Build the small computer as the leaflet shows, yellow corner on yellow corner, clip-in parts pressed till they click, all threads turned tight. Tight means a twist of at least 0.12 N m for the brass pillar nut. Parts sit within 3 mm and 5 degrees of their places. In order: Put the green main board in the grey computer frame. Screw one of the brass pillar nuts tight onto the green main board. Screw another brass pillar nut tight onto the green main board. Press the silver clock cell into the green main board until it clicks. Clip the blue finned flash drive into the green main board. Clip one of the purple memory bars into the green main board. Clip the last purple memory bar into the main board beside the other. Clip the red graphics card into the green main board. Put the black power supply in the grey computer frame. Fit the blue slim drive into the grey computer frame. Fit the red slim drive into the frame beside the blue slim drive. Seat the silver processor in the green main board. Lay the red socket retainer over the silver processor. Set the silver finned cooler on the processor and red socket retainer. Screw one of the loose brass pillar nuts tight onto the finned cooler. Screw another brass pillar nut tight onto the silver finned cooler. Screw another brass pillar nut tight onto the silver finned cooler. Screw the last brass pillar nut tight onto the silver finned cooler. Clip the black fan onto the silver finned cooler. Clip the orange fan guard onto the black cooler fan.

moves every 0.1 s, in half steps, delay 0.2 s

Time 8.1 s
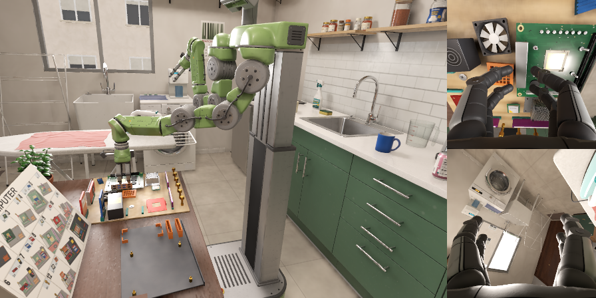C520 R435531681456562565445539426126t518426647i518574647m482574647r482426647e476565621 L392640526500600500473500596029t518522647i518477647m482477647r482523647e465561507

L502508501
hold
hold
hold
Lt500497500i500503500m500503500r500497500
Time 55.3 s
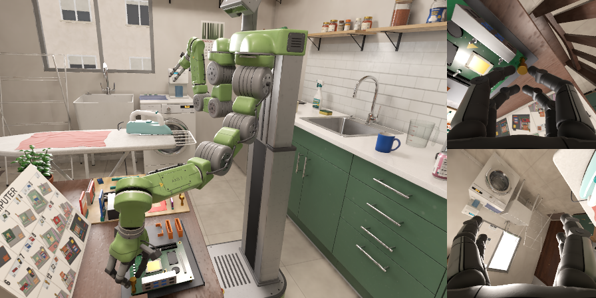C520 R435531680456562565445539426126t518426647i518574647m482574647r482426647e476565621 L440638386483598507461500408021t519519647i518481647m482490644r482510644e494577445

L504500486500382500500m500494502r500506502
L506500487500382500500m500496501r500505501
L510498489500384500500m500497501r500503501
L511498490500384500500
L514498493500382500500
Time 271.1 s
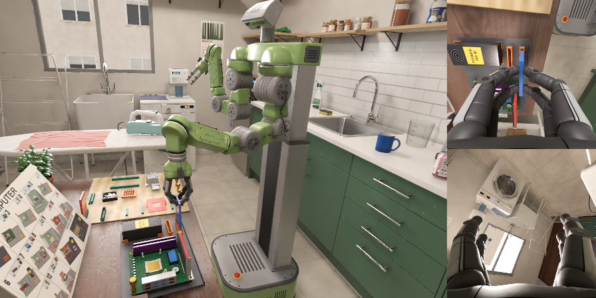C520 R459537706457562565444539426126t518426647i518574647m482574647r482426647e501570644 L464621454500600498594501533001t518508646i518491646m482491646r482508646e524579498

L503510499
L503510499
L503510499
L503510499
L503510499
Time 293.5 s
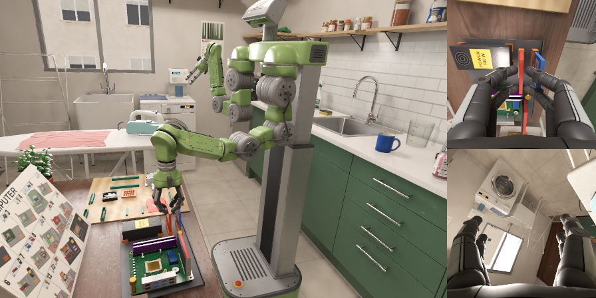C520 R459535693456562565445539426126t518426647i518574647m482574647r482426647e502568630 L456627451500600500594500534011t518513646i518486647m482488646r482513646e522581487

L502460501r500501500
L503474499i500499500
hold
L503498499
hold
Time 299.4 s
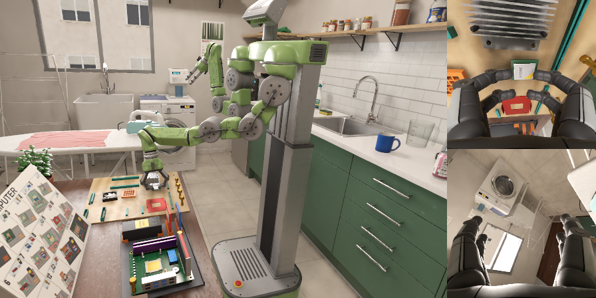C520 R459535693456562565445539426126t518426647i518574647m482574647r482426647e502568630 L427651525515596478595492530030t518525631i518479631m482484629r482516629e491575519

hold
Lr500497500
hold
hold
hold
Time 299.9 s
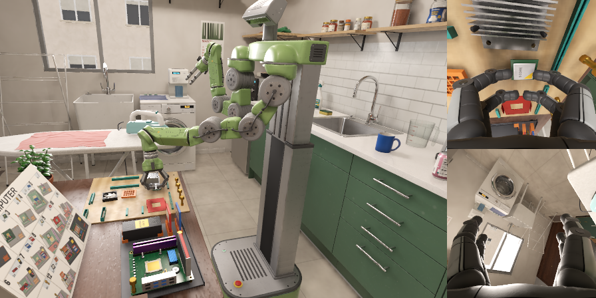C520 R459535693456562565445539426126t518426647i518574647m482574647r482426647e502568630 L427651525515596478595492530029t518524631i518479632m482490627r482510627e491575519

Re501500498 L503482499e504510500
L503464495
L507444477
L513436453500498500500
L519440425
L522446405
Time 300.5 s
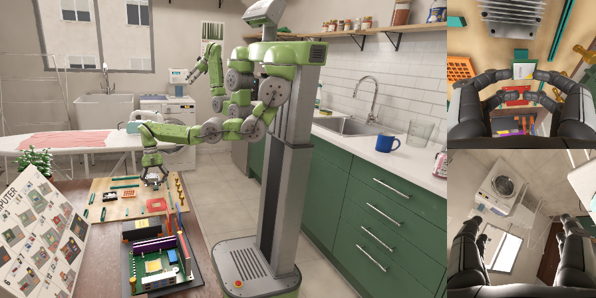C520 R459535693456562565445539426126t518426647i518574647m482574647r482426647e502568629 L428643522515597478595492529029t518524631i518479632m482490627r482510627e493575518

Re498500499 L526456393e526504455
L526464388498498499500
L527472385
L527476385499496497500
L527480385
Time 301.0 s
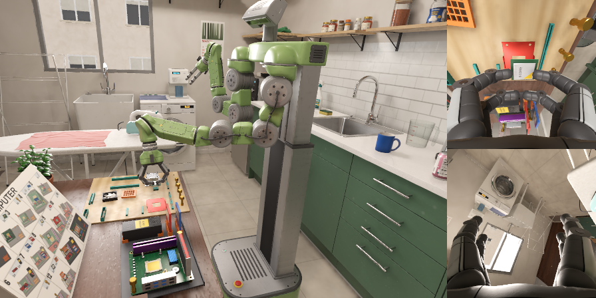C520 R459535693456562565445539426126t518426647i518574647m482574647r482426647e502568629 L434631494514597479595493531029t518524631i518479632m482490627r482510627e502576505

L527484385
L527488385498498499500
L527490385
L527494385
L527494385
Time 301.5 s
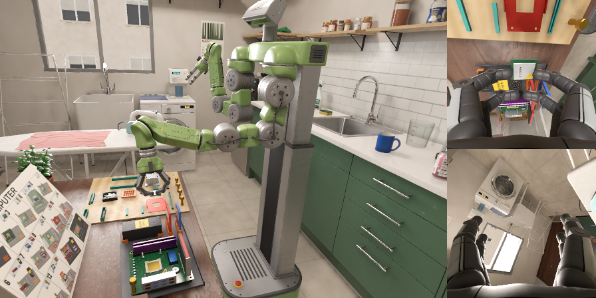C520 R459535693456562565445539426126t518426647i518574647m482574647r482426647e502568629 L441627465516597479594492533029t518524631i518479632m482490627r482510627e506576493

L527496385497498501500
L527498385
L527498385499498502500
L525498384500498500500
L525500386
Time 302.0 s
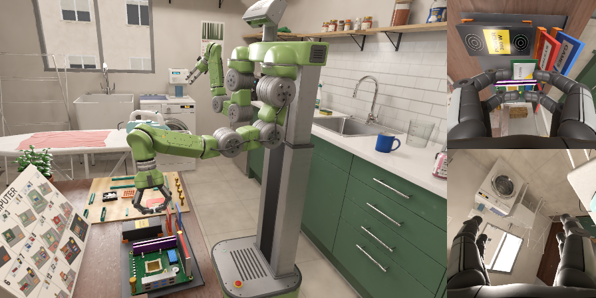C520 R459535693456562565445539426126t518426647i518574647m482574647r482426647e502568629 L446627438516596479594492534029t518524631i518479632m482490627r482510627e506577484

L526500387497498501500
L525504395
L522508405
L517520431
L511528457
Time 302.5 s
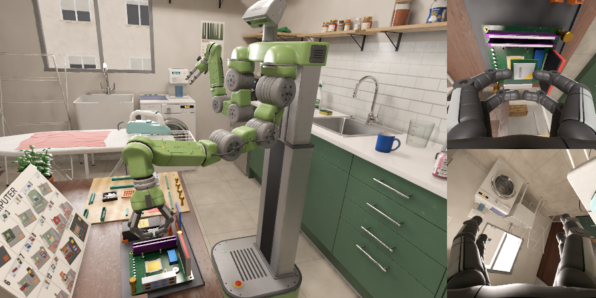C520 R459535693456562565445539426126t518426647i518574647m482574647r482426647e502568629 L453628407517597480593491536029t518524631i518479632m482490627r482510627e504574467

L505520480
hold
hold
hold
hold
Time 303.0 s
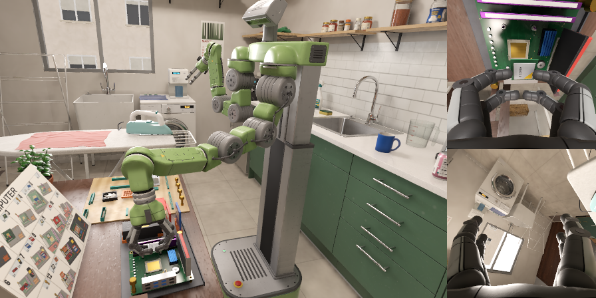C520 R459535692456562565445539426126t518426647i518574647m482574647r482426647e502568629 L455632401516596479593492536029t518524631i518479632m482490627r482510627e503574463

L502500501
L502502501
L501502503
hold
hold
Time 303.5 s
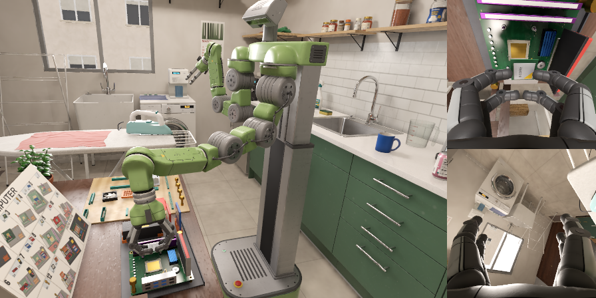C520 R459535693456562565445539426126t518426647i518574647m482574647r482426647e502568629 L454632401516596479593492536029t518524631i518479632m482490627r482510627e504575464

hold
L498520499
L494542499503500499500
L493554501
L496550500500500500500
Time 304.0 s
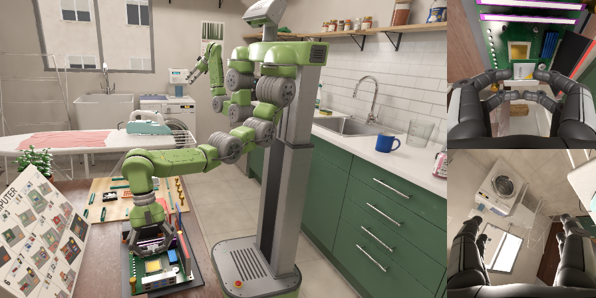C520 R459535693456562565445539426126t518426647i518574647m482574647r482426647e502568629 L454637401517596480593491536029t518524631i518479632m482490627r482510627e503575463

L500542500
L502528501
L504514502
hold
hold
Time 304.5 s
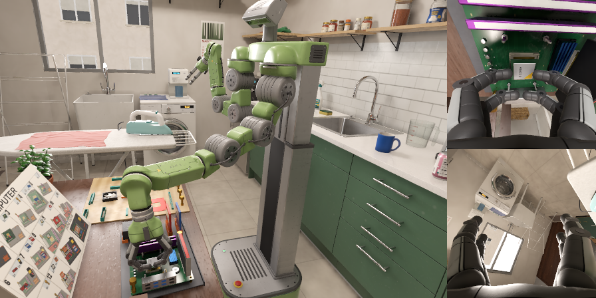C520 R459535693456562565445539426126t518426647i518574647m482574647r482426647e502568629 L453646401517596480593491536029t518524631i518479632m482490627r482510627e501577462

hold
hold
hold
L500496500
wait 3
L503500499
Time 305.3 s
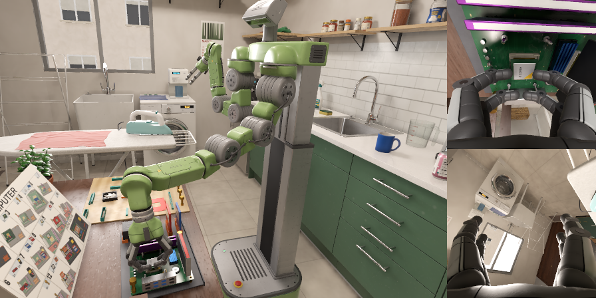C520 R459535693456562565445539426126t518426647i518574647m482574647r482426647e502568629 L453646401517596480593491536029t518524631i518479632m482490627r482510627e501577463

L503502499
L503502499
L503504499499500502500
L503506499
L502506501
L502504501
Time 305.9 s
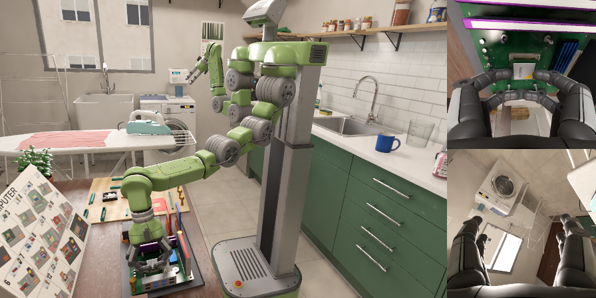C520 R459535693456562565445539426126t518426647i518574647m482574647r482426647e502568629 L453647401516596479593492536029t518524631i518479632m482490627r482510627e502578463

L502506501
hold
hold
hold
Lt500494497i500509496
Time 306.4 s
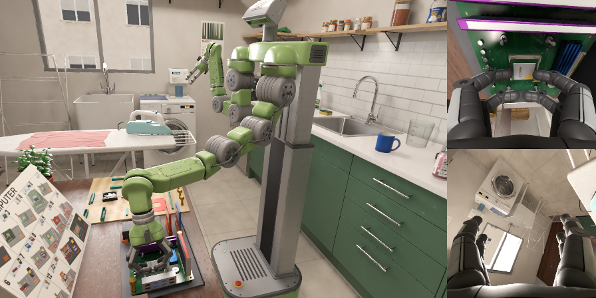C520 R459535693456562565445539426126t518426647i518574647m482574647r482426647e502568629 L453648401516596479593492536029t518524631i518479632m482490627r482510627e502578462

Lt500498499i500503499
Lt500501500i500499500m500499500
Li500498500m500498500r500502500
Lt500502500i500497500m500497500r500503500
Lt500503500i500496500m500497500r500504500
Lt500506500i500493500m500492501r500508501
Lt500502500i500492500m500489502r500511502
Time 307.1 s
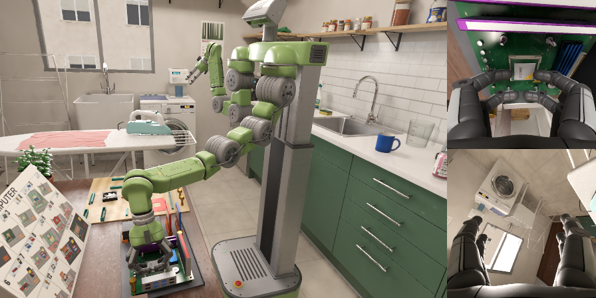C520 R459535693456562565445539426126t518426647i518574647m482574647r482426647e502568629 L453648401516597480593492536031t518525631i518478631m482488627r482512627e502578462

Lt500499500m500490503r500510503
Li500500499m500491503r500507502
L501496498t500498500i500503500m500492504
L501488498i500504500m500492503r500502501
L501478498t500499500m500492503
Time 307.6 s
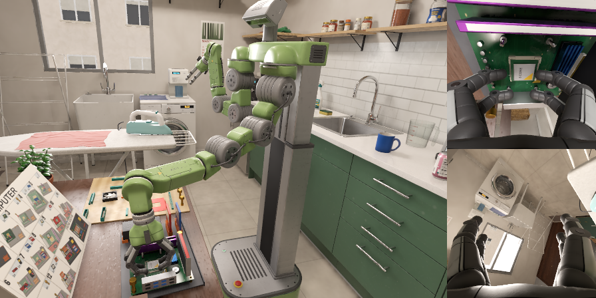C520 R459535693456562565445539426126t518426647i518574647m482574647r482426647e502568629 L453648401516596479593492536040t518527631i518471631m482478629r482524630e502578463

L503464499
L503448499500500500500m500499500r500501500
L503436499m500503499
L502432501
L502434501m500503499
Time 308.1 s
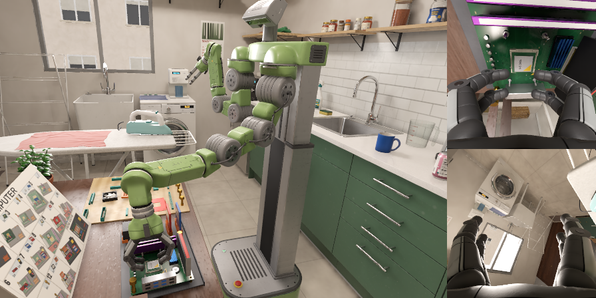C520 R459535692456562565445539426126t518426647i518574647m482574647r482426647e502568629 L453640400516596479593492535035t518526631i518474631m482471632r482525631e502575463

L502446501
L502468501
hold
hold
hold
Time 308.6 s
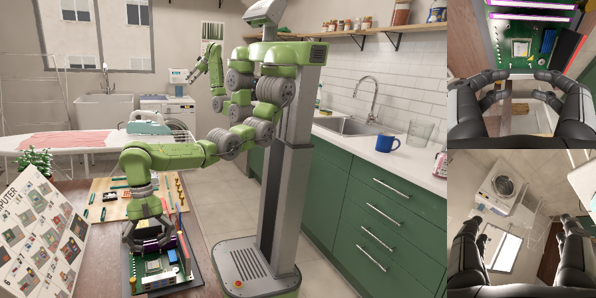C520 R459535693456562565445539426126t518426647i518574647m482574647r482426647e502568629 L453627401516596479593492535035t518526631i518474631m482474631r482526631e502571463

L504510502t500495500i500505500m500505500r500495500
L505520503
L507526503i500505500m500505500r500495500
L505526503t500498500i500505500m500505500r500495500
L505526503t500498500i500505500m500505500r500495500
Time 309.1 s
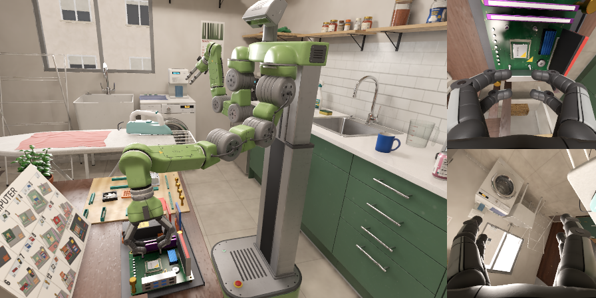C520 R459535693456562565445539426126t518426647i518574647m482574647r482426647e502568629 L453631401516596479593492535026t518521631i518479631m482478631r482521631e503573463

L504526502t500498500i500505500m500505500r500495500
L504526502t500497500i500505500m500505500r500495500
L504524502t500496500i500505500m500505500r500495500
L504524502t500496500i500505500m500505500r500495500
L502526501t500496500i500505500m500505500r500495500
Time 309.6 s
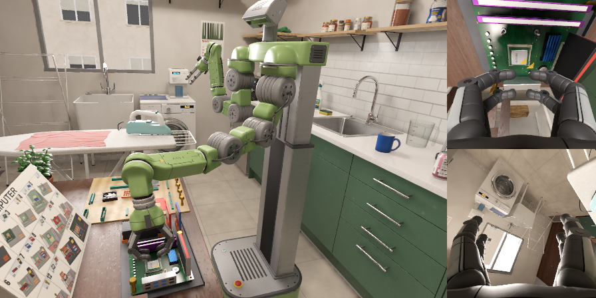C520 R459535693456562565445539426126t518426647i518574647m482574647r482426647e502568629 L454638401517596479593492536016t518517631i518486631m482485631r482514631e503576464

L502526501t500496500i500505500m500505500r500495500
L502524501t500496500i500505500m500505500r500495500
L502524501t500495500i500505500m500505500r500495500
L502520501t500495500i500505500m500505500r500495500
L502512501t500495500
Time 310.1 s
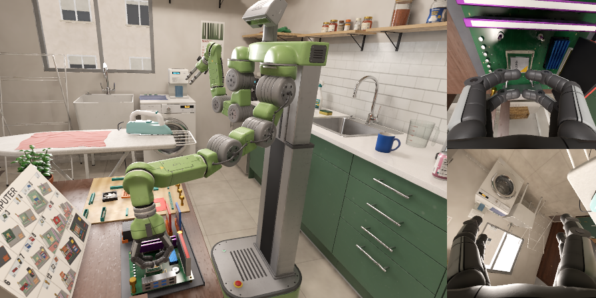C520 R459535693456562565445539426126t518426647i518574647m482574647r482426647e502568629 L454645401517596479593492536002t518511631i518493631m482492631r482507631e503578463

Lt500495499
Lt500498498i500503498m500504497r500496497
Lt500498498i500505497m500506497r500494497
hold
L502502501
L502504501
L502504501r500495497
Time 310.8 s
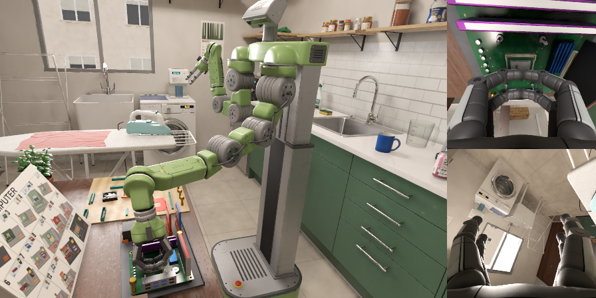C520 R459535693456562565445539426126t518426647i518574647m482574647r482426647e502568629 L454646401516596479593492535000t518508631i518495631m482494631r482506631e503578464

L500504500m500505497r500496497
L500504500i500503498m500504497
L502504501
L502506501t500494496i500508495m500509494r500491494
L502508501t500491494i500513491m500515490r500485490
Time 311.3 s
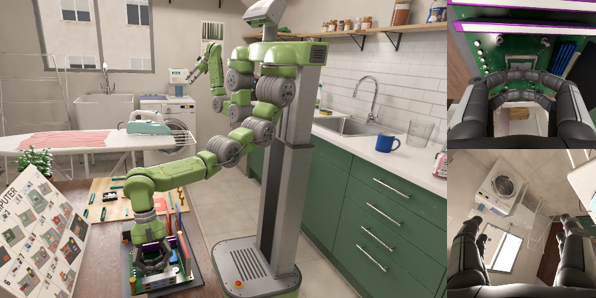C520 R459535693456562565445539426126t518426647i518574647m482574647r482426647e502568629 L454648401516596479593492535000t518508631i518496630m482494631r482506631e503578463

Lt500490493i500515490m500516489r500484489
Lt500490494m500517489r500483489
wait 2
L504486502
L504466502
L502438501i500515491
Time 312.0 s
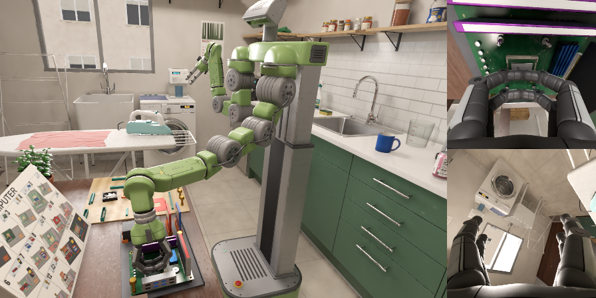C520 R459535693456562565445539426126t518426647i518574647m482574647r482426647e502568629 L454647402516597480593492535000t518506630i518496629m482494631r482506631e503578463

L502426501
L502424501
L502436501t500493495i500512492m500514491r500486491
L502462501t500497498i500505497m500508496r500492496
Lt500500499i500501499m500504498r500496498
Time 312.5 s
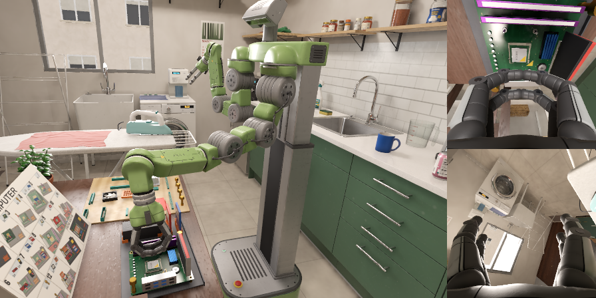C520 R459535693456562565445539426126t518426647i518574647m482574647r482426647e502568629 L454631402516596479593492535000t518507630i518496630m482494631r482506631e503573464

L503498499t500500499m500503498r500497498
Lt500500499i500501499
L502498501
hold
L501502503505500504500m500503498r500497498
L501510503516500512500
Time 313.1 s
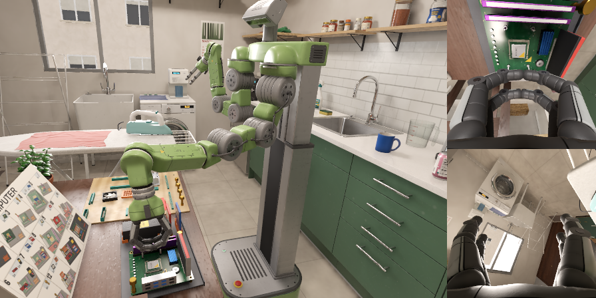C520 R459535693456562565445539426126t518426647i518574647m482574647r482426647e502568629 L454629402516596479593492535000t518509630i518495630m482494631r482506631e503572464

L501516503525500516500
L501518503529500518500
L501520503529502518500
L500526504529502518500m500502498r500498498
L500530504525500516500i500502499
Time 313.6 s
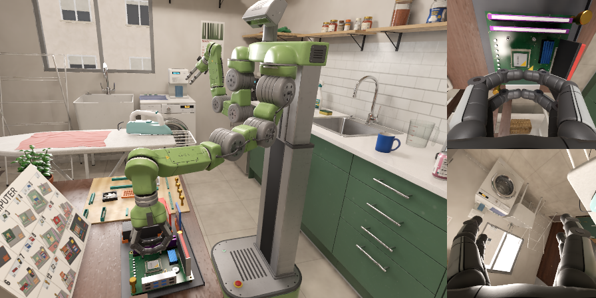C520 R459535693456562565445539426126t518426647i518574647m482574647r482426647e502568629 L453633403504600499594497534000t518509630i518495630m482494631r482506631e505570458

L501540503516500512500
L502546501508500506500
L502546501
L502538501t500498499
L502530501
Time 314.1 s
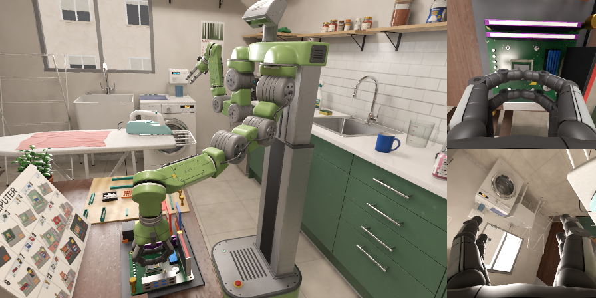C520 R459535692456562565445539426126t518426647i518574647m482574647r482426647e502568629 L453644404496599513594500533000t518509630i518495630m482494630r482506630e506571453

L502518501499500502500
hold
L501500503
L498498504
hold
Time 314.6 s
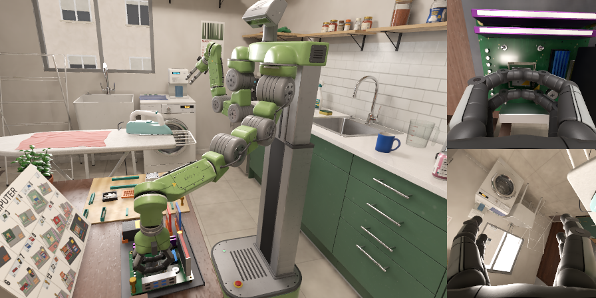C520 R459535692456562565445539426126t518426647i518574647m482574647r482426647e502568629 L453648404495599513594500533000t518508630i518495630m482494630r482506630e506573453

L500498504
L499498506
L501498507
L502500505
hold
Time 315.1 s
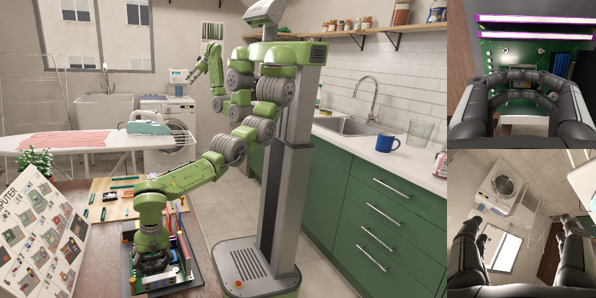C520 R459535692456562565445539426126t518426647i518574647m482574647r482426647e502568629 L452648405495599512594500533000t518508630i518495630m482494630r482506630e506573454

L502498501
L504496497
L504488497e499500497
L503478499
L502464501
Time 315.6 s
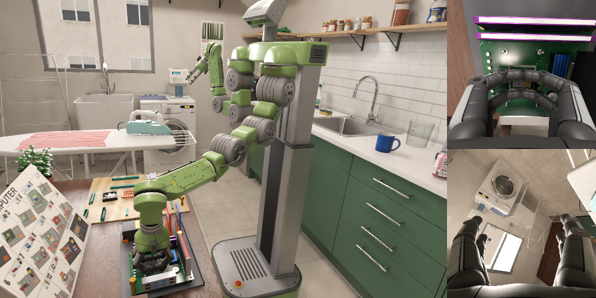C520 R459535692456562565445539426126t518426647i518574647m482574647r482426647e502568629 L452648405495599512594500534000t518508630i518495630m482494630r482506630e506573454

L502450501
L502438501
L501430503
L502430501
L502438501
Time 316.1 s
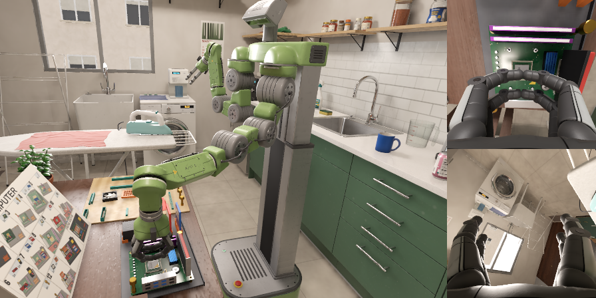C520 R459535693456562565445539426126t518426647i518574647m482574647r482426647e502568629 L452635405495599512594501534000t518508630i518495630m482494630r482506630e507569455

L502458501
L502478501r500498499
Lm500502499
L502498501
hold
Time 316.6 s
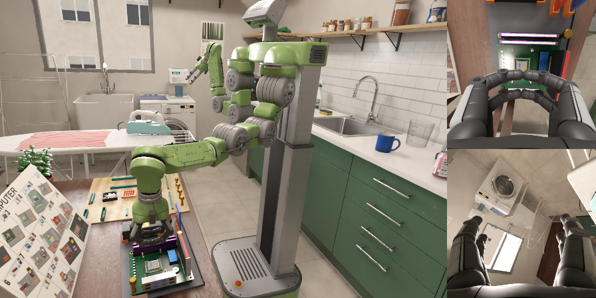C520 R459535692456562565445539426126t518426647i518574647m482574647r482426647e502568629 L452626405495599512594500533000t518508630i518495630m482493630r482506630e507565455

Lt500501502i500499502m500499501r500501501
Lt500514511i500486511m500486511r500514511
Lt500539519i500458520m500457520r500543520
Lt500555515i500439515m500438515r500562515
Lt501547506i500443505m500444505r500556505
Lt501531498i500465497
Lm500488496
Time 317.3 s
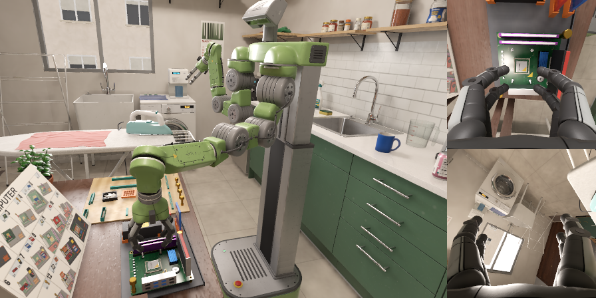C520 R459535693456562565445539426126t518426647i518574647m482574647r482426647e502568629 L452626405495599513594500533067t518544649i518460650m482457650r482543650e507564455

Lt500506498r500503498
Lr500500499
L499492513502510501500t500494500i500506500m500505500r500494500
L494480532504528502500t500488500i500511500m500511500r500489500
L491476553505550503500t500488500i500511500m500511500r500489500e493502521
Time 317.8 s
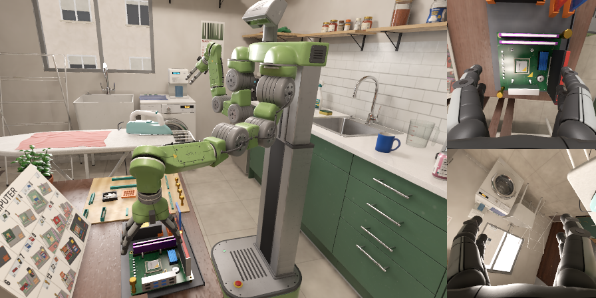C520 R459535693456562565445539426126t518426647i518574647m482574647r482426647e502568629 L452625405495599513594500533126t519574647i518426647m482425646r482575647e507564455

L488484569507566503500t500491499i500510499m500511499r500490499e492508527
L484492581508574506500t500494499i500510499m500511499r500490499e490510531
L483496583509576509500t500495500i500510500m500511500r500489500e491510533
L483500583509576509500t500495500i500504500m500505500r500495500e491512533
L484500581507576508500t500494500i500504500m500504500r500495500e490514535
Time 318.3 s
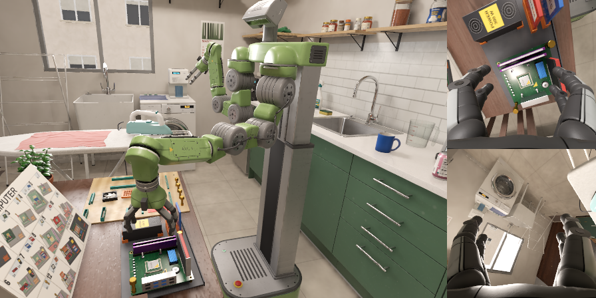C520 R459535693456562565445539426126t518426647i518574647m482574647r482426647e502568629 L449622419499598518599503489102t519559646i518442647m482441646r482559647e506566461

L483500583507576510500t500502500i500504500m500505500r500495500
L483498583507576512500t500496501i500515500m500515500r500485500
L483500583507574512500t500499500i500501500m500501500r500499500e496504538
L484500581507574514500t500494500i500504500m500503500r500496500
L484502581506574516500t500498500i500494500m500493500r500507500
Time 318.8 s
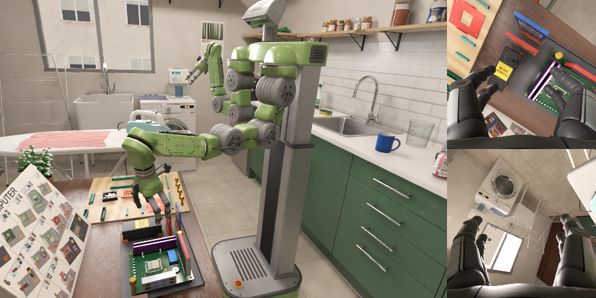C520 R459535693456562565445539426126t518426647i518574647m482574647r482426647e502568629 L444622442505597523565514425084t519554647i518454647m482455646r482545647e505570472

L484502581505574518500t500499500
L484504581505574518500
L486506582505574518500r500502500
L486508582504572520500
L486510582503572521500
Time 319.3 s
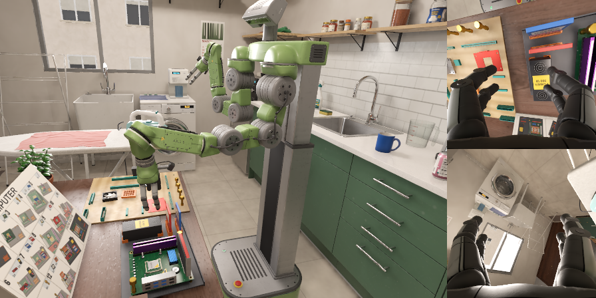C520 R459535693456562565445539426126t518426647i518574647m482574647r482426647e502568629 L440623463506597522501522403085t519551647i518450647m482450647r482551647e505575483

L484512581502572523500
L485514579503572526500
L487520580503572526500
L487522580501570527500
L486530577501568527500
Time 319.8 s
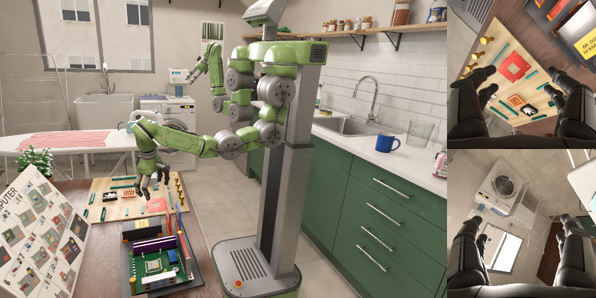C520 R459535693456562565445539426126t518426647i518574647m482574647r482426647e502568629 L435626485500598522438517424085t519551647i518449647m482449647r482551647e507585492

L489538572501564527500
L493546554501548521500
L497548530501526512500
L498538508502510505500
L500518500
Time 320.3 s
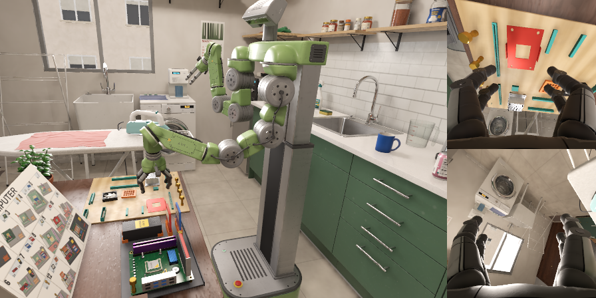C520 R459535693456562565445539426126t518426647i518574647m482574647r482426647e502568629 L432636502493597524406501466085t519551647i518449647m482449647r482551647e511595497

hold
hold
hold
Le506484501
hold
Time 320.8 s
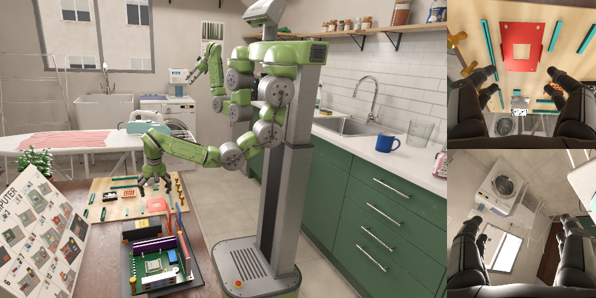C520 R459535693456562565445539426126t518426647i518574647m482574647r482426647e502568629 L431639503492597525405500468085t519551647i518449647m482449647r482551647e511596497

hold
L505516498
L505534498
L504542497
L501536498499498502500
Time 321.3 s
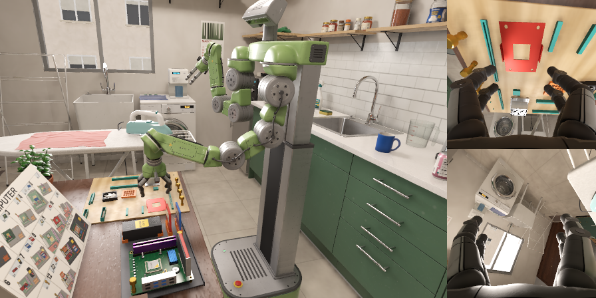C520 R459535693456562565445539426126t518426647i518574647m482574647r482426647e502568629 L432640503492597525405500468085t519551647i518449647m482449647r482551647e512595497

L503528499
L503518499
L503508499
hold
L503500499
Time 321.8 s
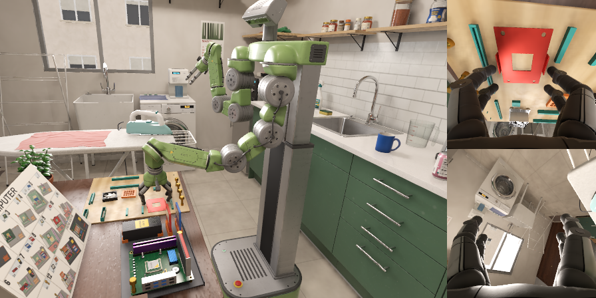C520 R459535693456562565445539426126t518426647i518574647m482574647r482426647e502568629 L432649503491597524405500467085t519551647i518449647m482449647r482551647e513598498

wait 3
Lt500494500i500505500m500506500r500495500
Lt500488500i500510500m500511500r500489500
Lt500488500i500511500m500512500r500488500
Lt500497500i500506500m500512500r500488500
Lt500506500i500499500m500512500r500488500
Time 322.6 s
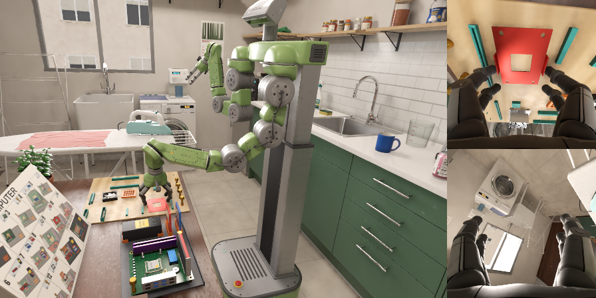C520 R459535693456562565445539426126t518426647i518574647m482574647r482426647e502568629 L432649503492597524406500467076t519544647i518451647m482458647r482543647e513598498

Lm500512500r500488500
Lt500498499i500506500m500504499r500496499
Lt500486499i500520499m500512497r500487497
Lt500478498i500531496m500520494r500480494
Lt500480497i500531495m500521493r500479493
